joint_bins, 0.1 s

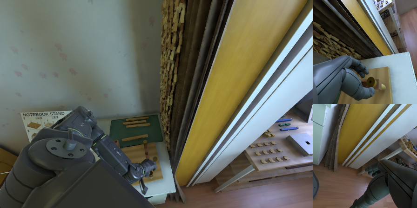R joints -25 38 -33 86 -10 -17 42, 222 -260 735, -9 -3 -100, 95 29 -10, 81, tips 13 -10 103, 18 89 104, 3 90 105, -11 90 102, -24 88 86. L joints 38 56 -115 115 -23 -59 110, 278 203 854, 0 0 -100, -99 12 0, 32, tips 12 -17 104, 20 -62 105, 5 -62 105, -8 -34 56, -18 -32 50. Torso joints 924. Base. Head 35 45. Camera 118 47 1597, 58 41 -70, 58 -81 0

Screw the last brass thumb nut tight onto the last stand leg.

128 128 128 128 128 128 128 255 128 128 128 128 128 128 128 128 128 128 128 128 128 128 128 127 127 128 125 127 129 129 102 128 128 128 128 128 128 128 128 128 128 128 128 128 128 128 128 128 128 128 128 128
